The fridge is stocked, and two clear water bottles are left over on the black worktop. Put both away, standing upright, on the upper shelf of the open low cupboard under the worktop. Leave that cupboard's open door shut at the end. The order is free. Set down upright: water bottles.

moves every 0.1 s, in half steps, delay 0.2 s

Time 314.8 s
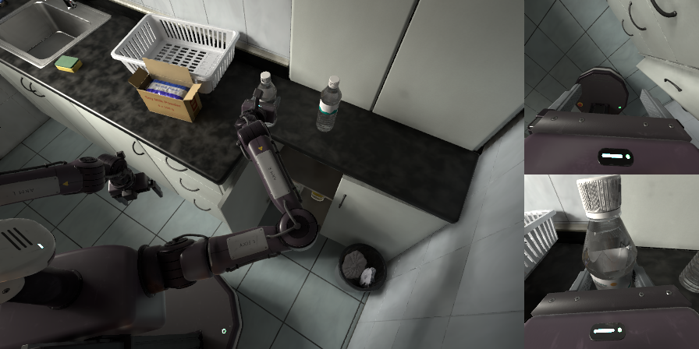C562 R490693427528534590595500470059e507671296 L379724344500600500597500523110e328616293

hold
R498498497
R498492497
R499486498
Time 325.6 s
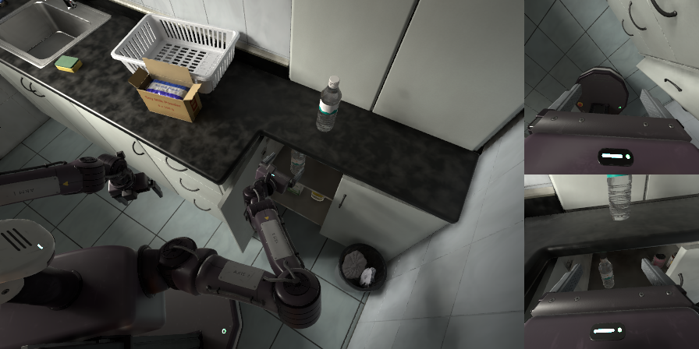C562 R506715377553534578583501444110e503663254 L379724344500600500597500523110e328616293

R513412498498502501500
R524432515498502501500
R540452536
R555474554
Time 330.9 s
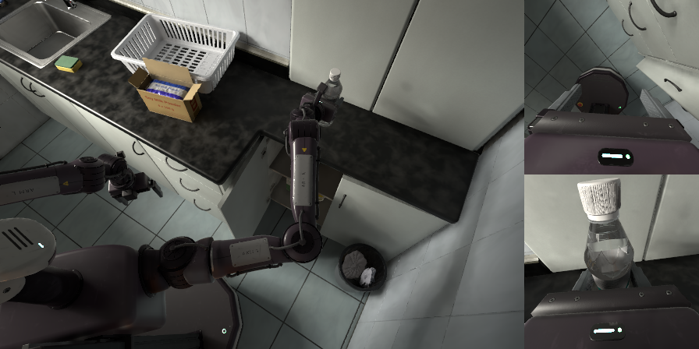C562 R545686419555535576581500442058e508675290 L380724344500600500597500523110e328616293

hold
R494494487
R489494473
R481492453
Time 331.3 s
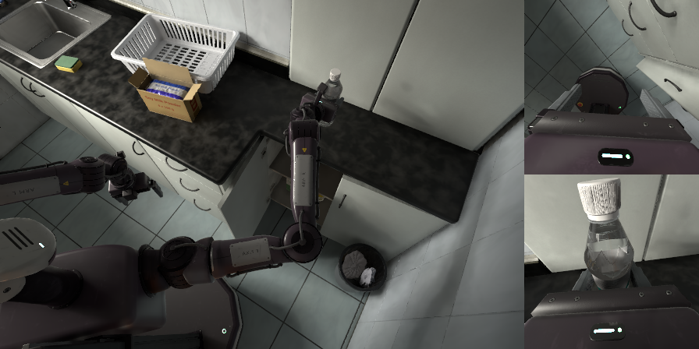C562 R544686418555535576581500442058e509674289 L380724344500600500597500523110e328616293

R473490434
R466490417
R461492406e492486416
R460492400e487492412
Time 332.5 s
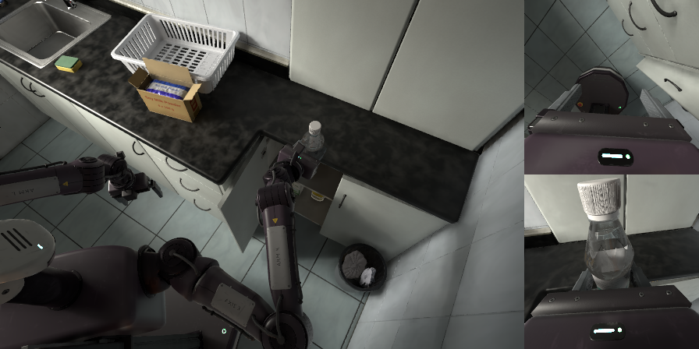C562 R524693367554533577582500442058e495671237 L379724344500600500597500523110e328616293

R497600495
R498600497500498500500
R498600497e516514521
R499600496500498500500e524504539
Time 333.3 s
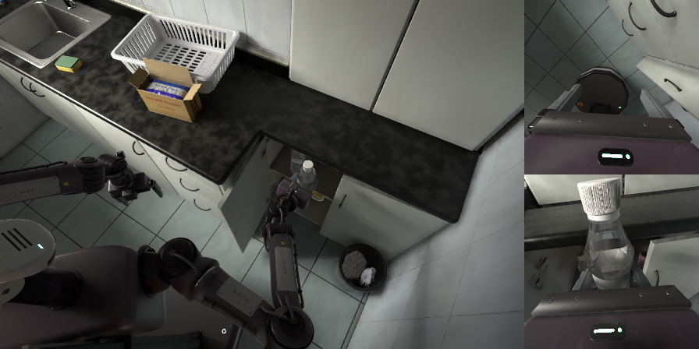C562 R524740365553534578582500443058e501674247 L380724344500600500597500523110e328616293

R500596500e534518598
R509594511e531508633
R517590525500498500500e519510648
R529570548e506516631
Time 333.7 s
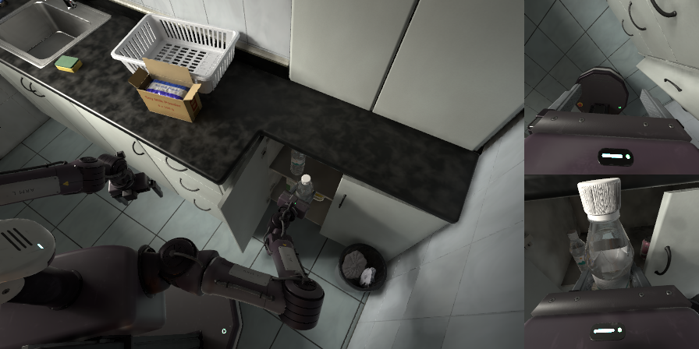C562 R525763366552534578583500444058e509678269 L379724344500600500597500523110e328616293

R540548564e495518604
R548526576500500500500
R553510583500498500500
R553500583e488522544
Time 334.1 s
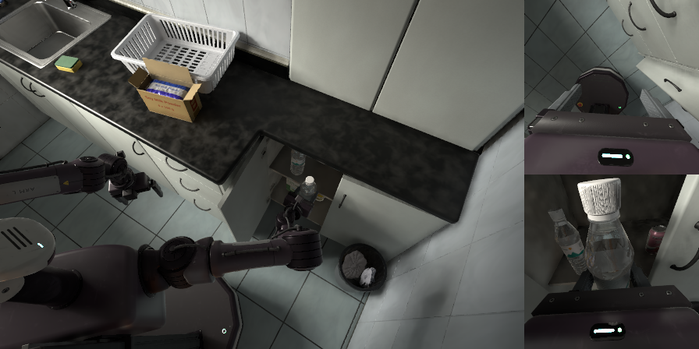C562 R532776378551534579584500446058e508682294 L380724344500600500597500523110e328616293

R551498577e487524542
R542498563e484526537
R533502545e486526533
R527508533
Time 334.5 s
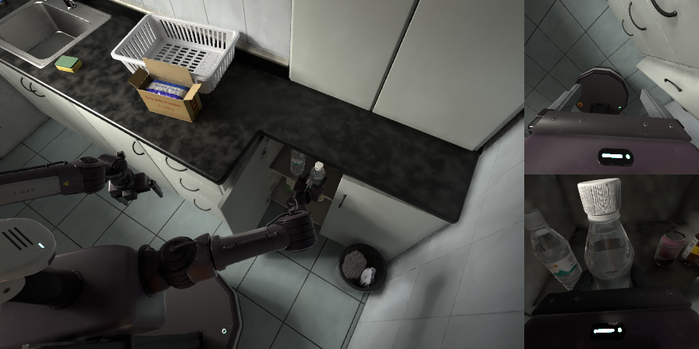C562 R544778398550534580585500447058e505687303 L380724344500600500597500523110e328616293

R522508529
R517504522
R514502514
R509496506
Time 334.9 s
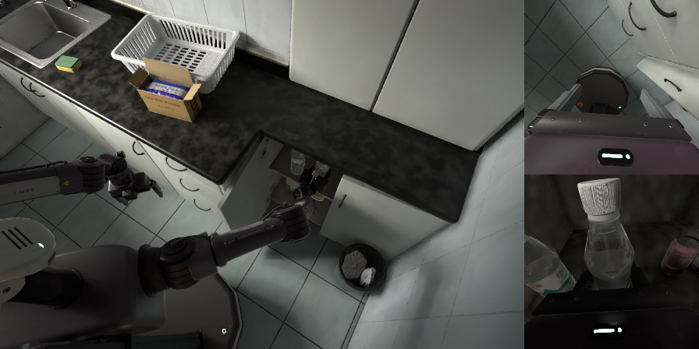C562 R548782405550534580585500447058e502693309 L380724344500600500597500523110e328616293

hold
hold
hold
hold
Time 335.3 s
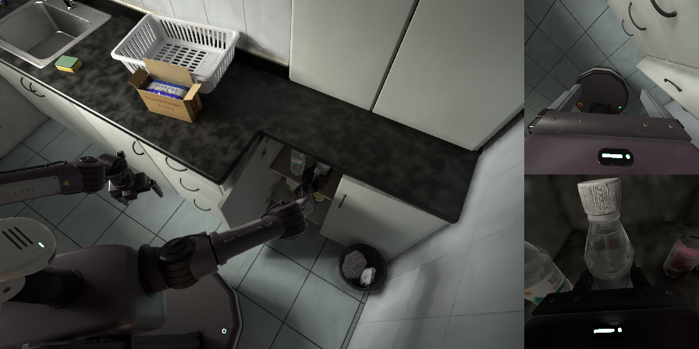C562 R550783406550534579584500446058e502694311 L380724344500600500597500523110e328616293

R501494497
R502492499
hold
hold
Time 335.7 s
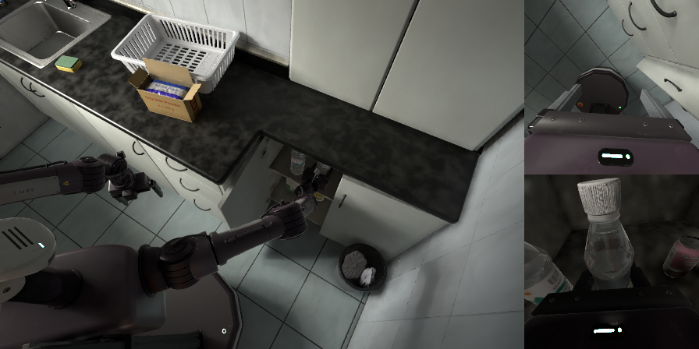C562 R550783406550534579584500446058e501694311 L380724344500600500597500523110e328616293

hold
R498496497
R498500497
R499502498
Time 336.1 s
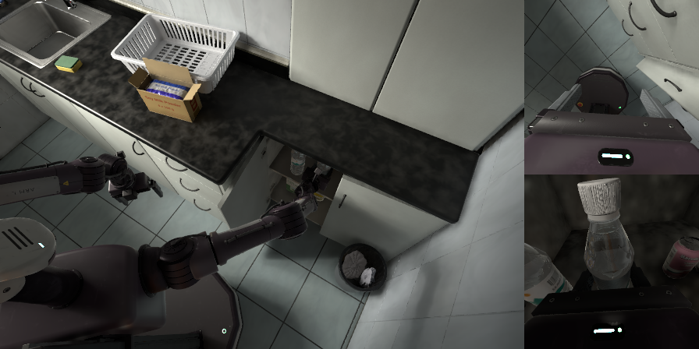C562 R550783406550534579584500446058e501694311 L380724344500600500597500523110e328616293

R499502498
R498502497
R498500497
R499500498
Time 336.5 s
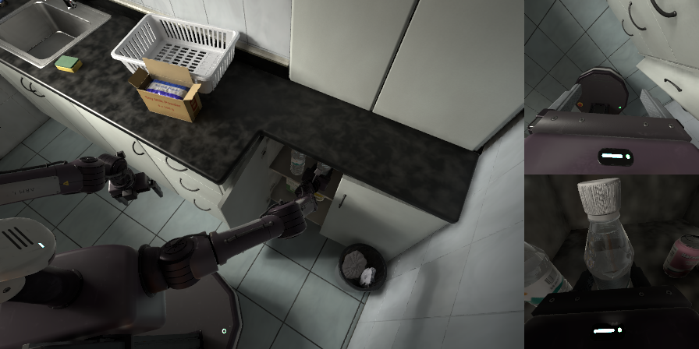C562 R550785406550534579584500446058e501695312 L380724344500600500597500523110e328616293

R499502498
R498502497
R498506497
R499496498
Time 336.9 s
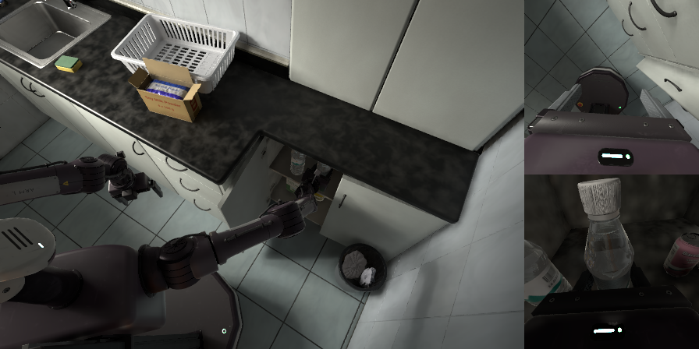C562 R550785406550534579584500446058e500696312 L379724344500600500597500523110e328616293

hold
hold
hold
hold
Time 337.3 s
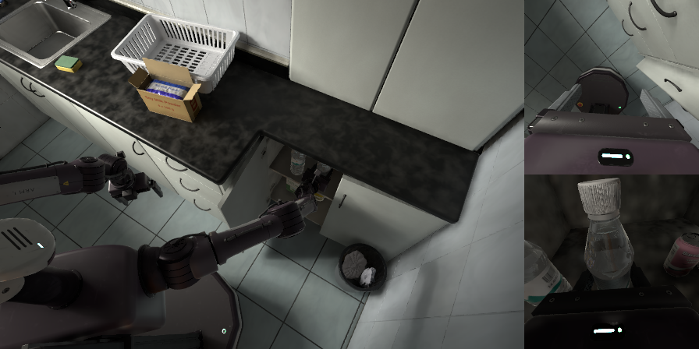C562 R551785406550534579584500446058e500696312 L380724344500600500597500523110e328616293

hold
R498498497500500500526
R497498495
hold
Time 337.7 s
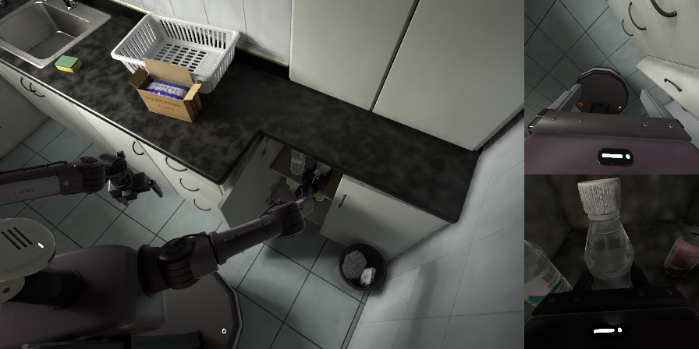C562 R551785406550534579584501446058e500696312 L379724344500600500597500523110e328616293

hold
hold
hold
hold
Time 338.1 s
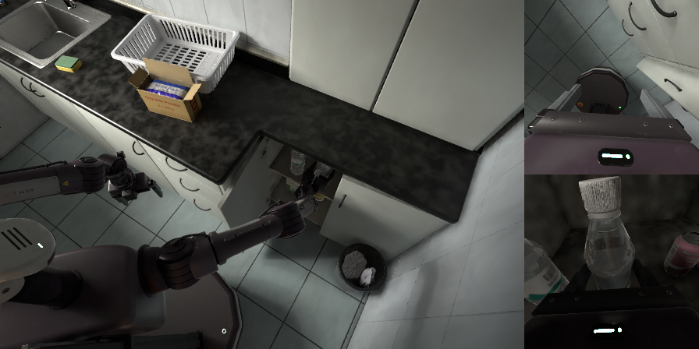C562 R550785406550534579584500446084e500696312 L379724344500600500597500523110e328616293

R492496488
R484494477
R474492457
R462494439
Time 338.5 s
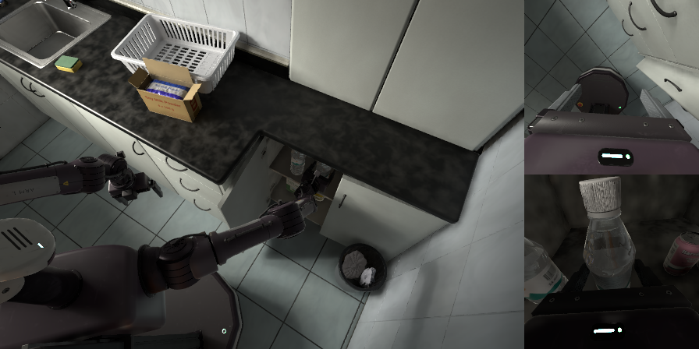C562 R549785404550534579584500446084e501694310 L379724344500600500597500523110e328616293

R453496426
R447498420
R443502415502498499500
R441510412502498499460
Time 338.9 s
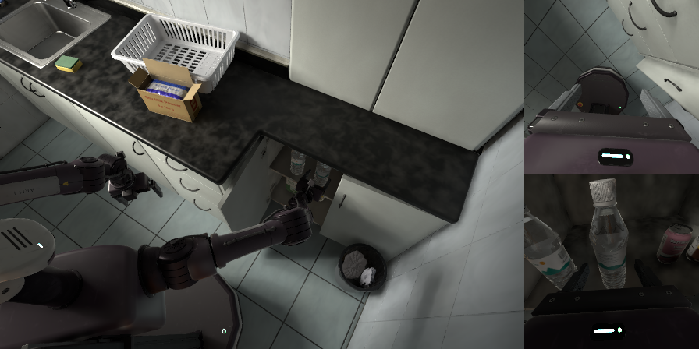C562 R540785391550534579584500446084e505689303 L379724344500600500597500523110e328616293

R433516415500496500460
R425520420500494500460
R421524428502492499500
R421526435502490499460e488550511
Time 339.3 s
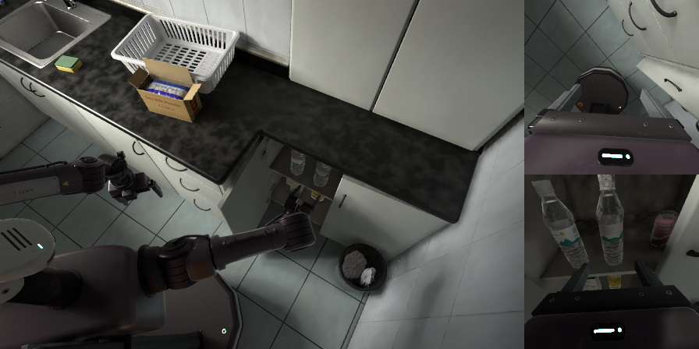C562 R524788370548535580586500448082e506690301 L379724344500600500597500523110e328616293

R436520451502492499460e491544501
R458514466502494499460e493534500
R465510476502494499462e493528500
R466510474500496500500e493526497
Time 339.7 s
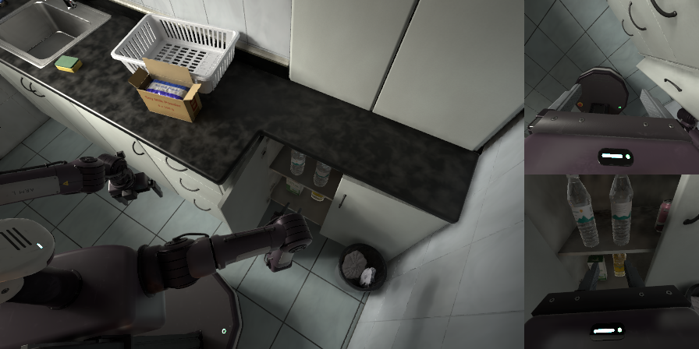C562 R512792359544534583588500453031e504698302 L379724344500600500597500523110e328616293

R466510474500496500500e498526482
R466510477501496502500e503524464
R471508478500496500500e503522455
R474506479502496499500e502522453
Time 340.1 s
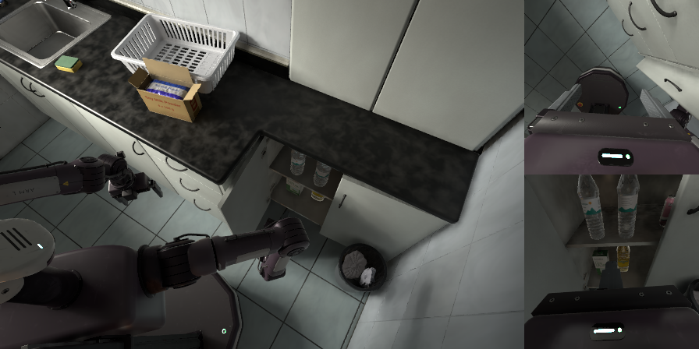C562 R504795353541535584590501456000e503704298 L379724344500600500597500523110e328616293

R474506479502496499500e500522457
R474506479e499520460
R474506479500496500500e497518463
R466508474e494520458
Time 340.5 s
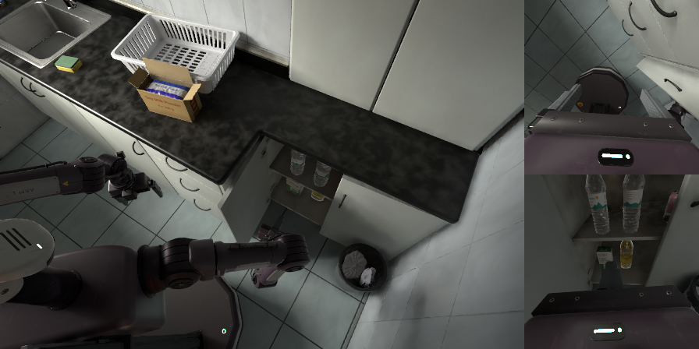C562 R499797350539534586591500459000e503708288 L379724344500600500597500523110e328616293

R443516458500492500500e486536435
R425524442500490500500e475548416
R416526436502490499500e465550415
R411526442502490499500e456550419
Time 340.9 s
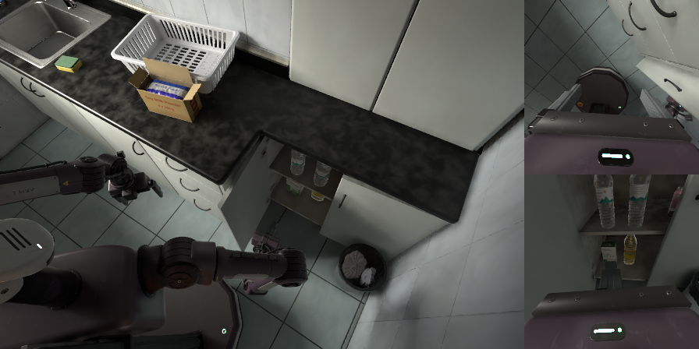C562 R488800342535535587593500463000e500716274 L379724344500600500597500523110e328616293

R406528450500492500500e447548417
R402528457501494502500e437546417
R398526469501494502500e426546422
R396524481e416544431
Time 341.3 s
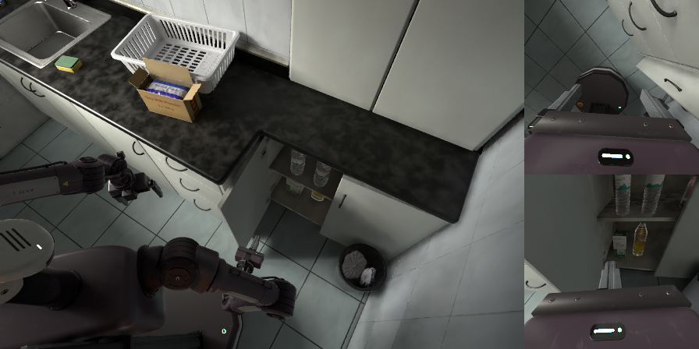C562 R466807329529534589595500469000e488726256 L379724344500600500597500523110e329616293

R396522495e408542441
R397516511e403538452
R406508529e411532468
R424502541e435530496
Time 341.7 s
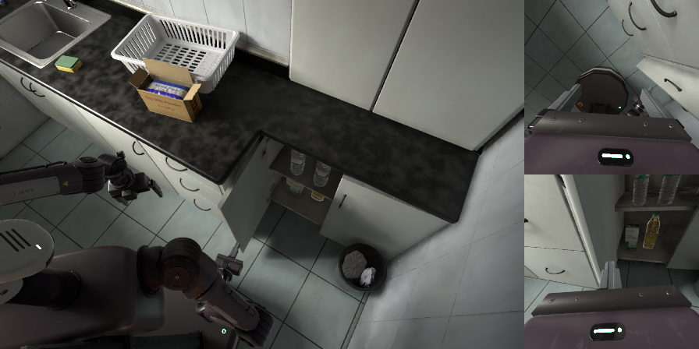C562 R443812328528534590595500470000e468736242 L379724344500600500597500523110e329616293

R455500552
R484498559
R506498559
R515498555
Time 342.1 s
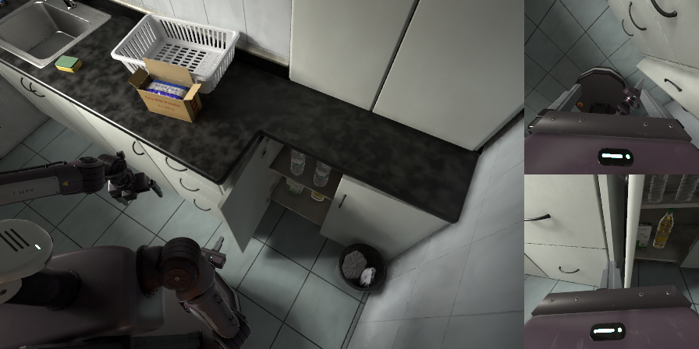C562 R432813339528534590595500470000e459742244 L379724344500600500597500523110e329616294

R514498543
R511498527
R505498511
hold
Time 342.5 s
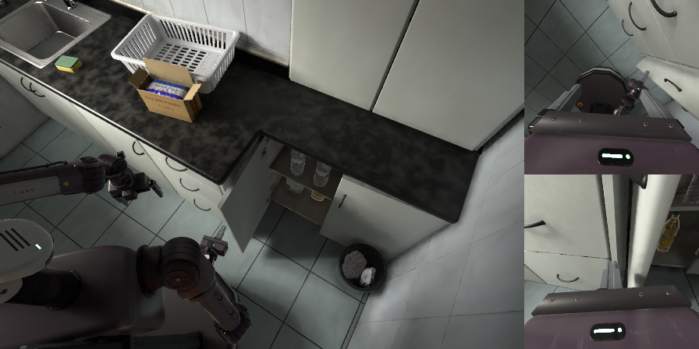C562 R435813348528534590596500470000e460744249 L379724344500600500597500523110e329616293

hold
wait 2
R499500498
R497502499
hold
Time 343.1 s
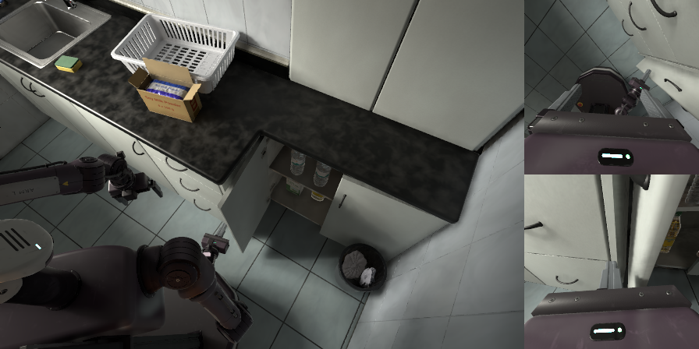C562 R435813349528534590596500470000e460744249 L379724344500600500597500523110e329616293

hold
R503498498
R511498495
R519498492501500497500
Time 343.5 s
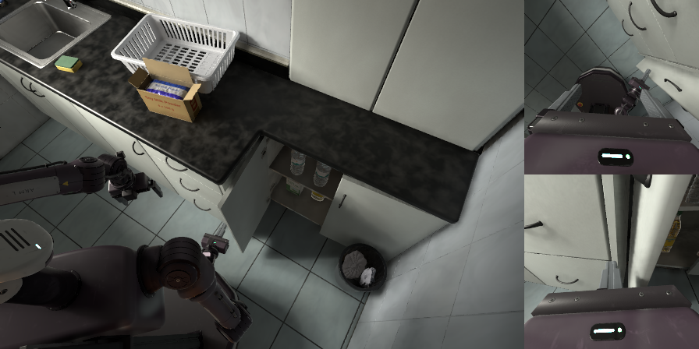C562 R435813349528534590596500470000e460744249 L379724344500600500597500523110e329616293

R531498489
R544500487500502500500
R558500483500504500500
R573498480500506500500
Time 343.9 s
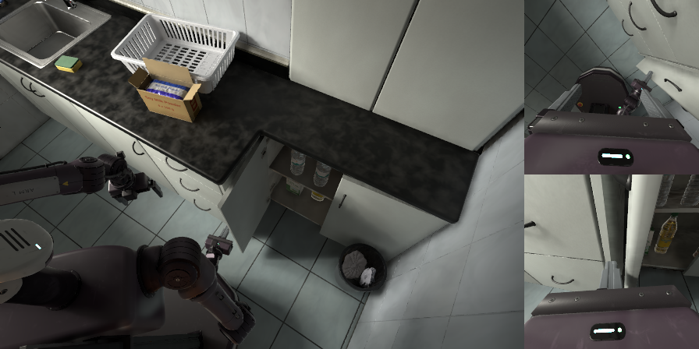C562 R443813347529534590595500470000e464741248 L379724344500600500597500523110e329616293

R582498479500506500500
R584498482499506498500e541474497
R585498487499508498500e540474502
R584498492500508500500
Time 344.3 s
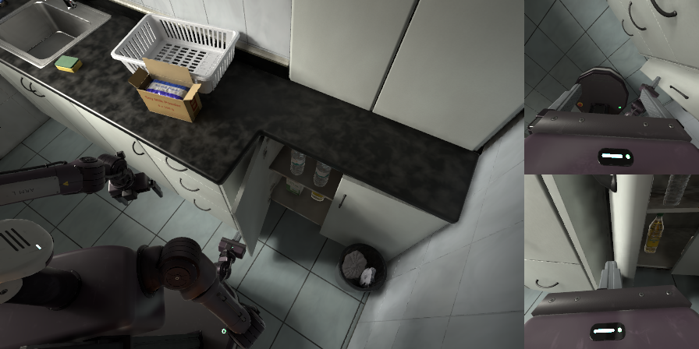C562 R459813343532535588594499466000e472735246 L379724344500600500597500523110e329616293

R585498498500508500500
R586498503500508500500
R585498508498508501500
R584498514498508501500
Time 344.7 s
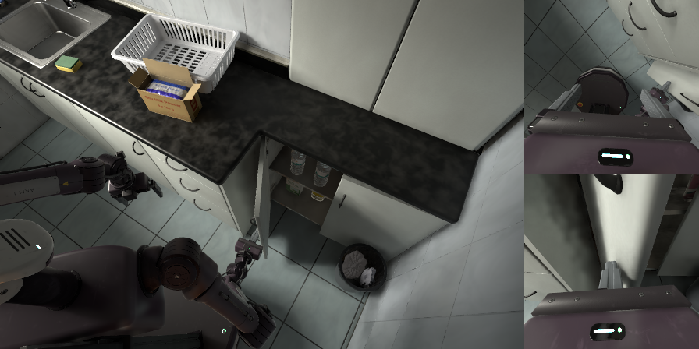C562 R481813343538535586591500460000e479730246 L379724344500600500597500523110e329616293

R583498519500508500500
R582498525500508500500
R579498532500508500500e523494528
R575498537500508500500
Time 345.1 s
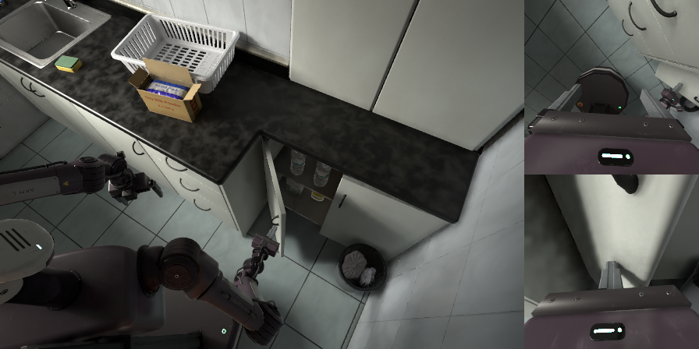C562 R499813348543536583589500454000e484728249 L379724344500600500597500523110e329616293

R574498539497508499500
R573496540497508499500
R569496543500506500500
R563498544500504500500
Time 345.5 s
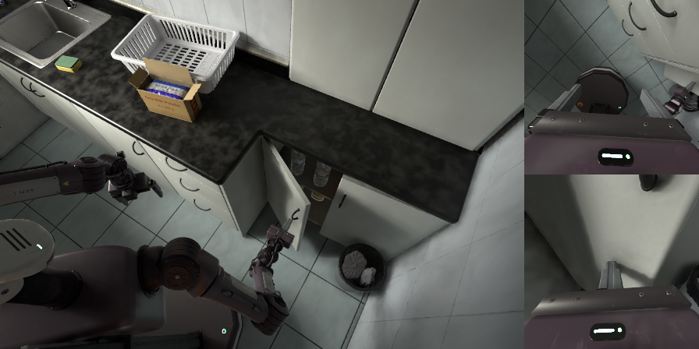C562 R516813357548536580586499449000e487728256 L379724344500600500597500523110e329616293

R554498541498504501500
R543498536
R537496531500502500500
R534496530
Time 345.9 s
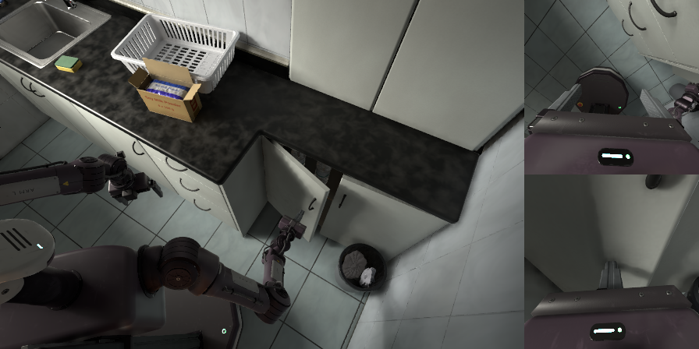C562 R526813365549537579585500447000e489729263 L379724344500600500597500523110e328616293

R530498531
R530498531e505502533
R526498524
R518496517
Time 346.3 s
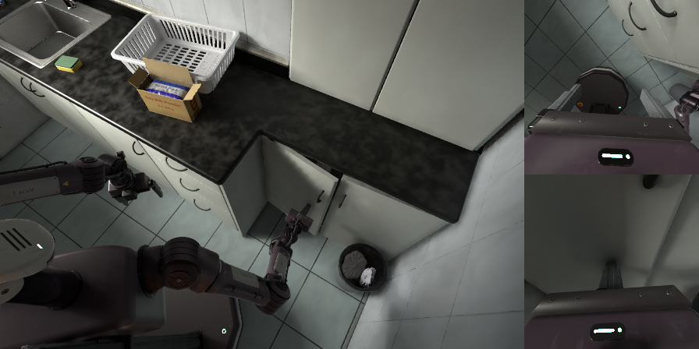C562 R534813373549537579585500447000e489731269 L379724344500600500597500523110e328616293

R507498507498500501500
R502496503
hold
hold
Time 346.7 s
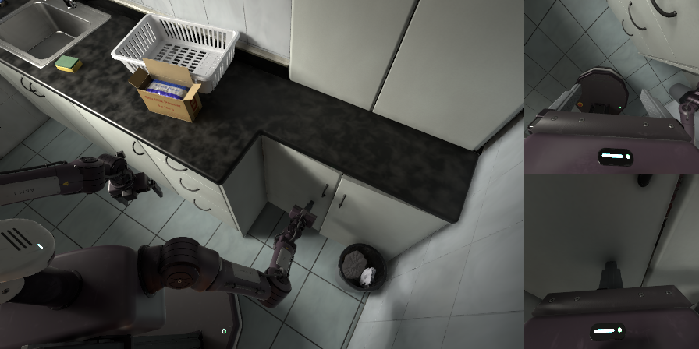C562 R536813375549537579585500447000e489731272 L379724344500600500597500523110e328616293

hold
hold
hold
R497496499
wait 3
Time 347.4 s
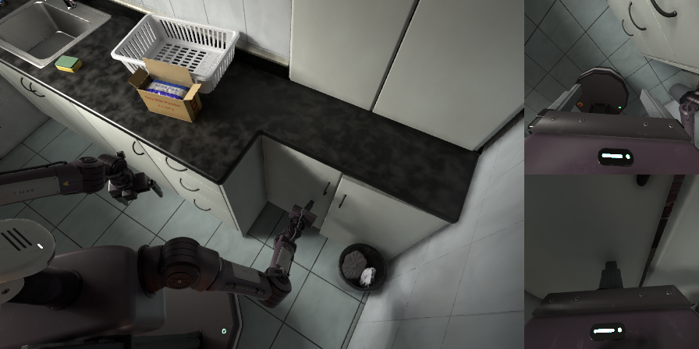C562 R536813375549537579585500447000e489731271 L379724344500600500597500523110e328616293

R492494488500500500540
R484492472500500500540
R472488451502500499540
R461482437502500499540
R453480426500500500540
